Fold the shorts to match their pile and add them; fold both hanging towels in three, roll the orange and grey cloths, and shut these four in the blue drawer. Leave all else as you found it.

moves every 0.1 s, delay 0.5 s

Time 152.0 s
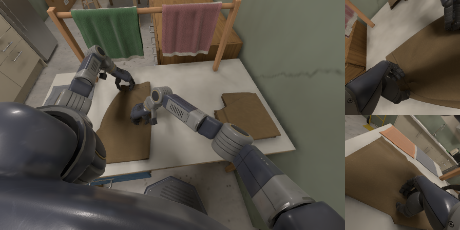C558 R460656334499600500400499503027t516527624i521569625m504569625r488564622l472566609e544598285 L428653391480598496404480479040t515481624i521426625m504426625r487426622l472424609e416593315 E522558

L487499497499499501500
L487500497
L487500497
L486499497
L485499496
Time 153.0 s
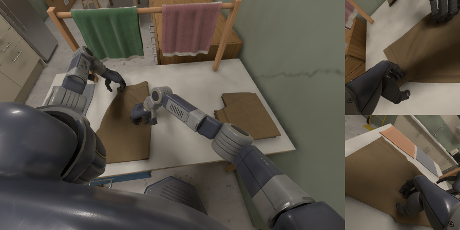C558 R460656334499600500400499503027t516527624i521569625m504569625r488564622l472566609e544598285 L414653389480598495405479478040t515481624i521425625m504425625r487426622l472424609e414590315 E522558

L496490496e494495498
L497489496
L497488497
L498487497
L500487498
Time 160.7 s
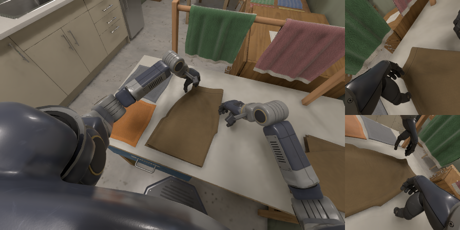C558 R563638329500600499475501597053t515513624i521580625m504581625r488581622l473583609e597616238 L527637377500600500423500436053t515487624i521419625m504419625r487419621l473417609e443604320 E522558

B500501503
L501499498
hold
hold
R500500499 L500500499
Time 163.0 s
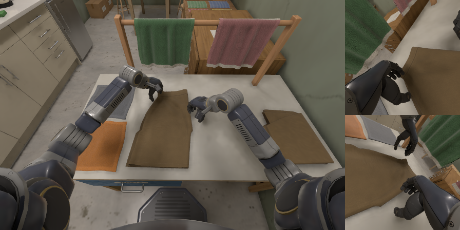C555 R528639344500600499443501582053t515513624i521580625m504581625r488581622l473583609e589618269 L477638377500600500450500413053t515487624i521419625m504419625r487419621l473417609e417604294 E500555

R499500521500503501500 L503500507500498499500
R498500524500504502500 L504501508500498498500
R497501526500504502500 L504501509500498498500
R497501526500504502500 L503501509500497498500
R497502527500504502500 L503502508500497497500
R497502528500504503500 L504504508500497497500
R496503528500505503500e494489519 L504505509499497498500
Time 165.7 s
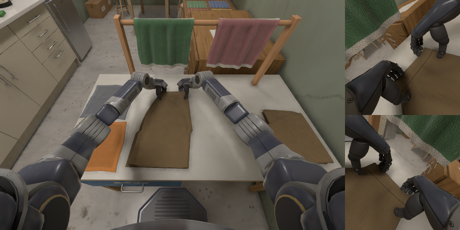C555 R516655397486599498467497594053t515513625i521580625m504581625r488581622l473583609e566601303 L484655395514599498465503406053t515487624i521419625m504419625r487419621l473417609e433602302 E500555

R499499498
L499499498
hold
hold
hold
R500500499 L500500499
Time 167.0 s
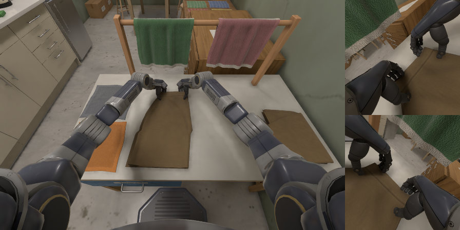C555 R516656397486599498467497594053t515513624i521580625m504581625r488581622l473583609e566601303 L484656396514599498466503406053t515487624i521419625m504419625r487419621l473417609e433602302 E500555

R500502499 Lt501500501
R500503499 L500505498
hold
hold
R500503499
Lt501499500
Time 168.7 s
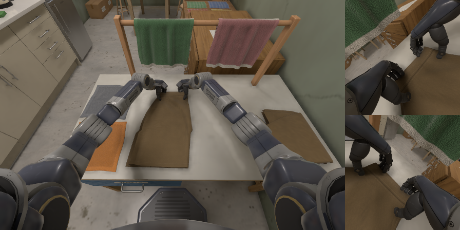C555 R515657398486599498467497594048t515513624i521576625m504577625r488577622l473578609e565601304 L484657396514599498465503406049t514487624i521423626m504423625r487423621l473422609e434602303 E500555

Ri500495500m500495500r500495500l500495500 Li500506500m500505500r500505500l500505500
Ri500495500m500495500r500494500l500495500 Li500506500m500505500r500505500l500505500
Ri500495500m500495500r500494500l500495500 Li500507500m500505500r500505500l500505500
R500505498i500494500m500495500r500494500l500495500 Li500507499m500505500r500505500l500505500
Ri500494500m500495500r500494500l500496500 Li500507499m500505500r500505500l500505500
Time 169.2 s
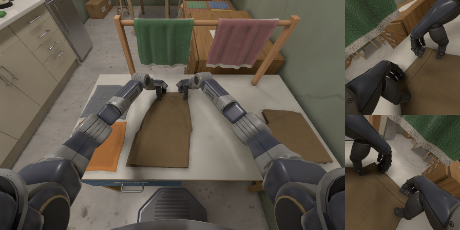C555 R515657398486599498467497594043t514513624i521571625m504571625r488571622l473571609e565601304 L484657396514599498465503406044t514487624i521428626m504428625r487429621l473429609e434602303 E500555

Ri500494500m500494500r500494500l500496500 Li500507499m500505500r500505500l500505500
Ri500494500m500494500r500494499l500496500 Lm500505500r500505500l500505500
Ri500493499m500494499r500494499l500496500 Li499505500m500506500r500505500l500505500
Ri500493499m500493499r500494500l500496500 Li499505500m500506500r500506500l500505500
Ri500493499m500494499r500495500l500496500 Li500506500m500506499r500506500l500505500
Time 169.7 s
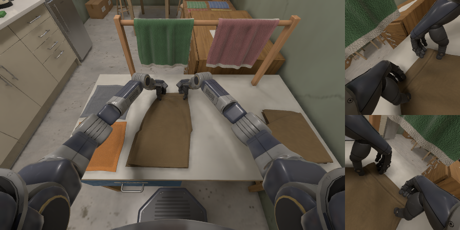C555 R515657398486599498467497594036t515512624i521563626m504564626r488563622l472563609e565601304 L485657396514599498465503406038t514488624i521436626m504434626r487436622l472437609e434602303 E500555

Rm500494500r500495500l500495500 L499507497i500506499m499507499r500506500l500505500
Ri499494500m500494500r500494499l500495500 Li500507499m499506499r500506499l500505500
Ri499494499m500494499r500494500l500495500 Li500507499m500506499r500507499l500505500
Ri500493499m500493499r500495500l501495500 Lm500506499r500507499
R502506498500500500500t501515499i500494498m500496498 Li500506499m500506500
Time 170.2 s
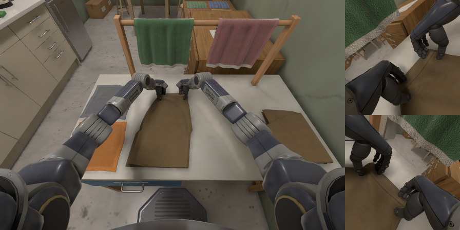C555 R515657398486599498467497594029t515512624i522556626m504556626r487555622l472557609e565601304 L485656396514599499465504406032t514488624i521442626m505441626r487443622l472444609e434602303 E500555

Rt502533494i499488495m501493496 Li499506498m500505500
Rt504548485i497480490m501489494l500499500 Lm500506499
Rt504549480i496476487m501486493 Lt502474496i498509496m501505497
Rt503543481m501485493 Lt504458489i498516492m501508495
Rt503542480 Lt505448480i497523488m501511493
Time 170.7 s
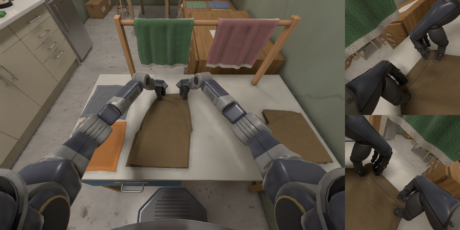C555 R515656398486599499467496594023t515512624i521549625m504551626r487548622l472550609e565601304 L485656396514599499465504406025t514488624i522448626m504448626r487452622l472450609e434602303 E500555

Rt503543480 Lt504458481i498522488m501512494
Lt504459481i497523487m501513494
R503506498t503544479 L498508498t504459481
Lt504458480m501513493
Rm501486492 Lt504457480
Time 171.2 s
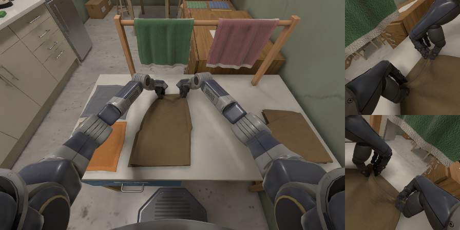C555 R515656398485599499467496594005t517527623i521546624m504548625r487548622l472549609e565601304 L485657396514599499465504406005t516473623i521453624m505452624r487453621l472451609e434602303 E500555

hold
hold
Lt504457479
L498508498
hold
R503506499
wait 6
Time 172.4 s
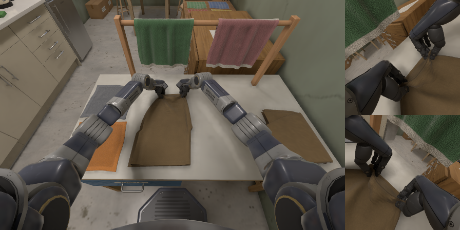C555 R515656398485599499467496594004t518529623i521547625m504548626r487548622l472549609e565601304 L485657397515599499465504406003t517471624i521452625m504453625r487453621l472451609e434602303 E500555

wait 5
R503501495 L498502495
R503494492 L497495491
R503488489 L497489489
R503483488 L497483487
R503480486 L498479485
R503479484 L498479484
R503478484 L497479484
R503478484 L497479483
R503478482 L497478482
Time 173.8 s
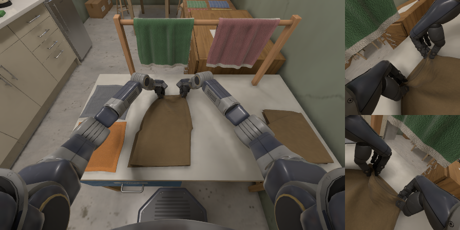C555 R515652394485599498467497594003t518531623i521549625m504549626r487548622l472549609e569603300 L485653392515599498465504406003t517470624i521452625m504452626r487453621l472451609e430604299 E500555

R503477480 L497477480
R503476479e511499496 L497477479e489499496
R503476478e511498496 L497477478
R503478478e509500496 L497478477
R503480477e508501495 L498480476
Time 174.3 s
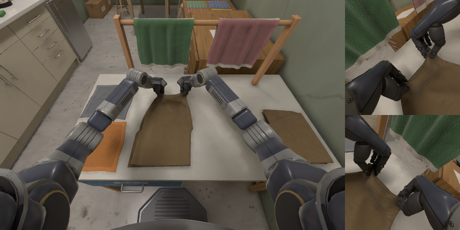C555 R515641386485599499467496594003t518531623i521549625m504549627r487548622l472549609e575605297 L484642385515599499465504406003t517470624i521451625m503452626r487453621l472451609e424606296 E500555

R503482476 L498483475
R503484475501500500500 L497485475501499500500
R503487475502501500500 L497487475502499500500
R503488475503501500500 L497488474502499500500
R502490475503501500500 L497490474502499500500
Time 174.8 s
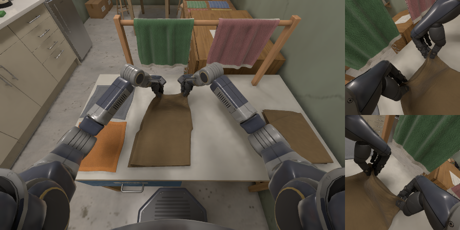C555 R515630375485599499467496594003t518531623i521549625m504549627r487548622l472549609e580606293 L484630373515599499465504406003t517470624i521451625m503452626r487453621l472451609e419607292 E500555

R503491475503501500500 L498492475503499499500
R503492476503501500500 L498493477
R502494478502501500500e505506488 L498494478502500500500e496506488
R502495480502501500500 L498496480502500500500e496506487
R502496483502500500500 L498497482502499500500e498507488
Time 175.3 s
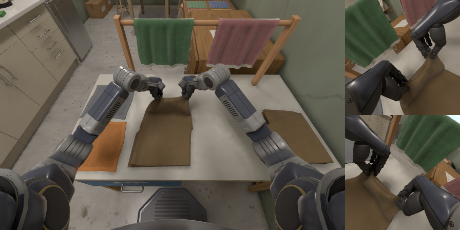C555 R515622361484599503468492594003t518531623i521549625m504549627r487548622l472549609e582611287 L484623359516599503467508406003t517470624i521451625m503452626r487453621l472451609e417612286 E500555

R502498489501500500500 L498498488
hold
hold
hold
hold
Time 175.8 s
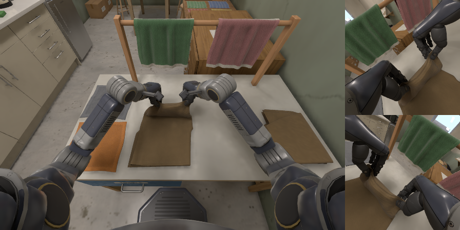C555 R515620351483598508469487594003t518531623i521550625m504549627r487548622l472549609e584615280 L484620350518598507467512406003t517470624i521451625m503452626r487453621l472451609e416617278 E500555

hold
hold
hold
B499500500
B491500500
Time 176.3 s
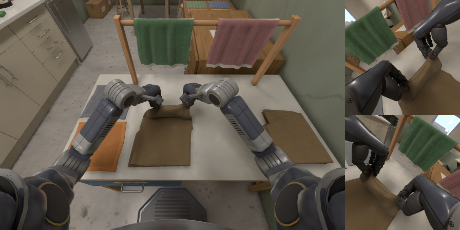C555 R515619349483598508468487594003t518531623i521550625m504549627r487548622l472549609e584616279 L484620348517598507468513406003t517470624i521451625m503452626r487453621l472451609e416617278 E500555

B476500500
B460500500
B450500500
B448500500
B454500500
B466500500
B482500500
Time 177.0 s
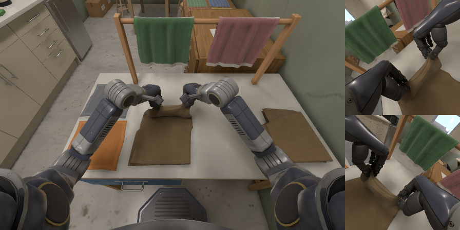C556 R515620347483598507468488594003t518531623i521550625m504549627r487548622l472549609e584616276 L484621346517598507468512406003t517470624i521451625m503452626r487453621l472451609e416617275 E500555

hold
hold
hold
hold
hold
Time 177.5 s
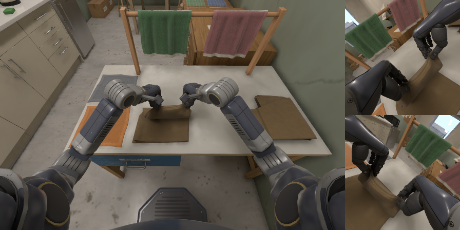C555 R515619350483598508469487594003t518531623i521550625m504549627r487548622l472549609e584616281 L484620349517598508468513406003t517470624i521451625m503452626r487453621l472451609e416617280 E500555

hold
hold
hold
hold
R500499499500500500500 L500499499500500500500
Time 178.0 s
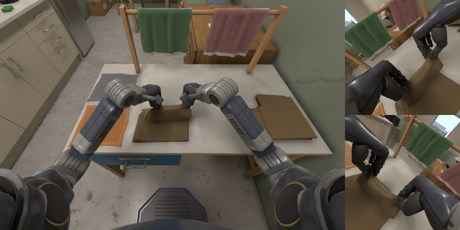C555 R515620349483598508468487594003t518531623i521550625m504549627r487548622l472549609e584616279 L484620347517598507468513406003t517470624i521451625m503452626r487453621l472451609e416617277 E500555

R500499498 L500499498
R501501495 L499501495
R501505491 L499505491
R500508487 L499508487
R499510485 L499510485
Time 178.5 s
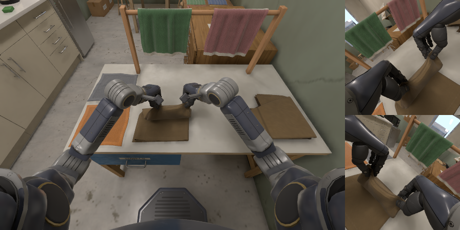C555 R515620349483598508468487594003t518531623i521550625m504549627r487548622l472549609e584616279 L484620348518598507468513406003t517470624i521451625m503452626r487453621l472451609e416617278 E500555

R500512484 L499512484
R500514483 L499514484
R501516484 L499515484
R500517485 L499517485
R500518486e491512472 L499518486e512512470
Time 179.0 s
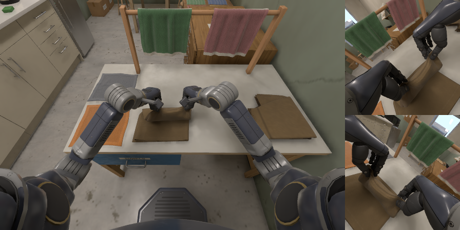C555 R514622345482598508468487594003t518531623i521550625m504549627r487548622l472549609e582619274 L484623344518598507468513406003t517470624i521451625m503452626r487453621l472451609e417621272 E500555

R501519487501500500500e488512469 L499519487501500500500e517512466
R501519488502500500500e484512466 L499519488e524512463
R501518490 L499518489501500500500e525509466
R501517491501500500500 L500516491502500500500e513504473
R501517492501500500500 L500516493e490498484
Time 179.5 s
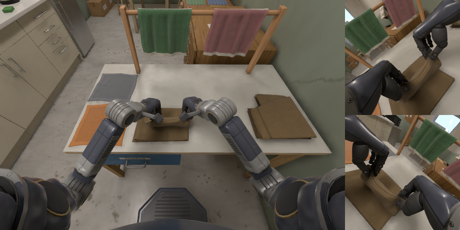C555 R514631337482598508469487594003t518531623i521550625m504549627r487548622l472549609e578627260 L484632336518598507468513406003t517470624i521451625m503452626r487453621l472451609e423628257 E500555

R500516493501500501500 L498517493501499500500e474493491
R500515495501501501500 L499517493501500499500e473492494
R501513495 L500513495
R501507496 L500507497
R501502498
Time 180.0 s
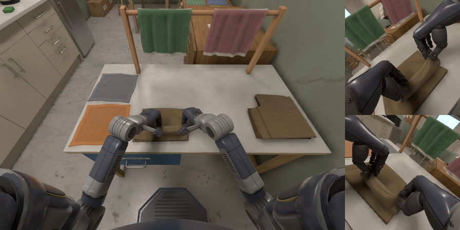C555 R514641332482598510468484594003t518531623i521550625m504549627r487548622l472549609e568632243 L484641331518598510468516407003t517470624i521451625m503452626r487453621l472451609e429631241 E500555

hold
hold
hold
hold
hold
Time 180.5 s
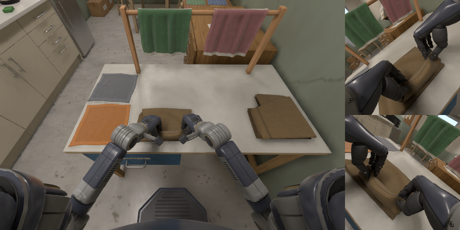C555 R514647330481597512469483594003t518532623i521550626m504549627r487548622l472549609e575630240 L484648329519597511468517407002t517469624i521451625m503452626r487453621l472451609e421629239 E500555

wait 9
R501503496496499498500 L499503496496500502500
R501507492492498496500 L499507493491501504500
R501509491490498495500e475506501 L499509492489501504500
R502509491490498496500e470506499 L499508492490501504500
R502506494493499497500e480504499 L498505494494501503500
R502503497e493502500
Re499501500
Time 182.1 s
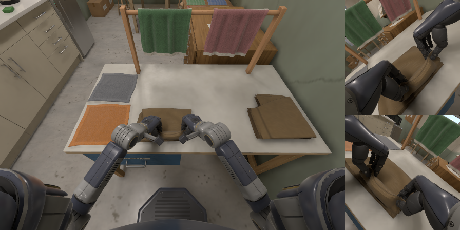C555 R514649328483598505468489594003t518532623i521550626m504549627r487548622l472549609e572631241 L484649328517598505467510406003t517470624i521451625m503452626r487453621l472451609e425630241 E500555

hold
hold
hold
R500500499500500500500 L500500499500500500500
hold
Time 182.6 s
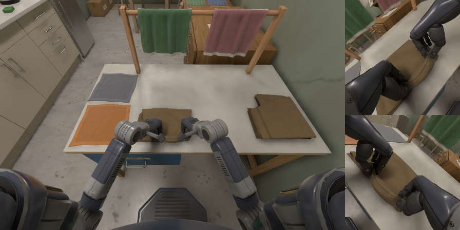C555 R514651326487599495466500594003t518531623i521550625m504549627r487548622l472549609e564632241 L484652325514599495465500406003t517470624i521451625m503452626r487453621l472451609e431632241 E500555

hold
hold
R500500499 L500500499
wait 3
R502500498t503539481m501486491 L498500499499500501500t504459480m502512493
R504501498499500498500t501529488i498486493m501495495r499506500l498507501 L497501499499499502500t502469487i498513493m501503496r500492501l498494501
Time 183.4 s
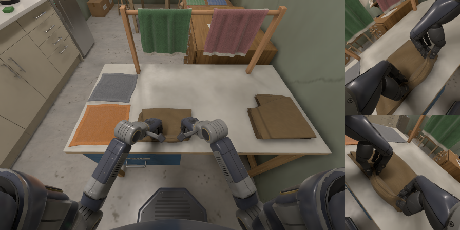C555 R514651326486599495466500594003t518531623i521550625m504549627r487548622l472549609e564632241 L484652325514599495465501406003t517470624i521451625m504453626r487453621l472451609e431632241 E500555

R504501499t498505498i500510501m500514499r499517501l498516502 L497501499499499502500t499493498i500490500m500485500r499482502l497482502
R503501499498501498500t497486501i500522501m499523499r500526500l500528500 L496501499498499502500t498512501i500477501m500475500r499472501l500472500
R503501499498501498500t496482502i499525499r500520500 L498500499498500502500t497517501i498476500m501479499r500481500e509502503
R501501499498500498500t497479502i497523497m500518499r502509499 L499500499498500502500t498520501i497476498m501482499r502490499e503501506
R501500499498500498500t499490500i499511498m500508499r501507499l501506499 L499500499498500502500t499510500i498488499m501491500r501494499l502495499e498499507
R501500499498501498500t500498500i499502500m500504500 L499500499498500502500t500502500i499497500m500496500e496498508
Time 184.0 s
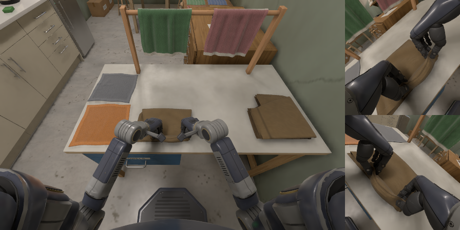C555 R514652326488599495466501594004t519532623i523551626m505551627r487551622l471552610e563633241 L483652325512599495466499406004t517469624i523451625m503450626r487450622l471448610e433632241 E500555

R501500499498501498500t500502500 L500500498498499502500t500498500e493498510
R501500499498500498500i500497501 L499500498498499502500e491498511
R501500498497500498500t500502500 L499500499498500502500e491498511
L499500499498500502500t500499500e493497511
R501500499498501499500 L499500499498500502500e493497510
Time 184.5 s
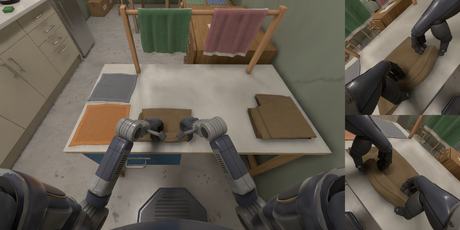C555 R516652325491599491467506594049t515514624i521580624m504577625r488575622l472578609e566632245 L482652325509599490466494406049t514486624i520420625m504422625r487425622l472421609e434632244 E500555

R501501499498501499500 L500500499498500502500e494498509
R501500499499500498500 L500500499498499501500e495498508
R501500499499500498500 L500500499e496498506
L499500499500500501500e498499504
Le500500502
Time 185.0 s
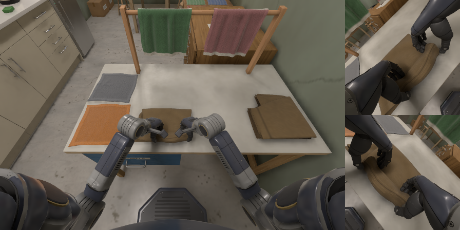C555 R516652325494599487468511594045t515516624i521577626m504577626r488578622l472579609e570631250 L482652324505599486467489406045t515483624i520423625m504423625r487423622l473421609e430631249 E500555

L500499499500500500500
hold
hold
R499499496498499501500 L500500497498502499500
R498499493497497502500 L501500494497503498500
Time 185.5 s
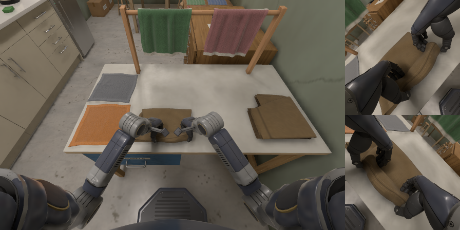C555 R517653325497599484469514594045t515517624i521577626m504577626r488578622l472579609e571630252 L481653324503599484468486406045t515483624i520423625m504423625r487423622l473421609e428631251 E500555

R498499492497497502500 L501500492497503498500
R498499490498498502500 L501500491498502498500
R498500489499499501500 L501500490499501499500
R498500488 L500500488
R499501487 L500501487
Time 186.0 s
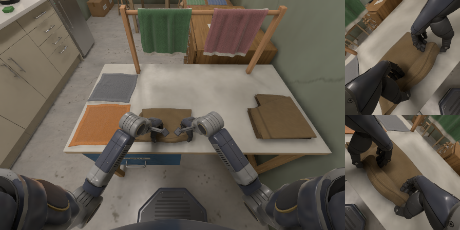C555 R517652324496598483468515593045t515517624i521577626m504577626r488578622l472579609e571630253 L481652324504598482466484407045t515483624i520423625m504423625r487423622l473421609e428630252 E500555

R499499487e486503484 L501499487
R498496489501500500500e515496500 L501499487e504500489
R500499487500500500500e543489511 L500499487e487497494
R503503484e539489506 L500501486e477495497
R502503483e521493497 L501501484
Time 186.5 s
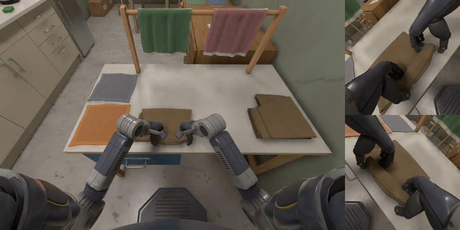C555 R516652319494598480465517592045t515517624i521577626m504577626r488578622l472579609e566632246 L482653319505598480464483408045t515483624i520423625m504423625r487423622l473421609e434632244 E500555

R500500484 L500501483
R499499484 L500500484
R499500485 L500500485
R500501486 L500501486
R501501486 L500501486
